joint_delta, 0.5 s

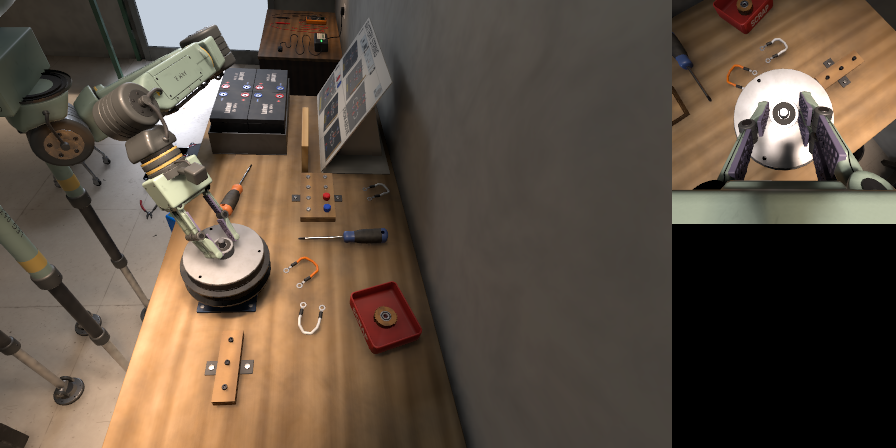R joints -27 106 67 132 96 81 -68, 559 -320 130, 43 -41 -81, -69 -73 0, 37. Torso joints 596. Camera 649 -766 636, 18 66 -73, 98 -19 7

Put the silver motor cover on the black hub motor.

R500500500500500500500510
